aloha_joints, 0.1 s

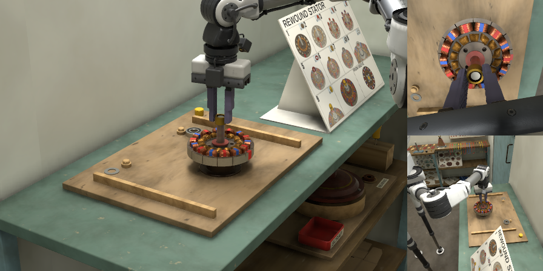R joints 62 106 -87 123 -75 83 -40, 640 3 136, 0 0 -100, -99 -17 0, 22. Torso joints 608. Base. Camera -21 1125 656, 49 -78 -40, -85 -53 0
[1.091, 1.855, -1.525, 2.144, -1.306, 1.455, -0.695, 0.20, 0.608, 0.000, 0.000, 0.000]

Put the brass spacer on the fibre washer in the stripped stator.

[1.085, 1.833, -1.569, 2.155, -1.350, 1.428, -0.684, 0.00, 0.608, 0.000, 0.000, 0.000]
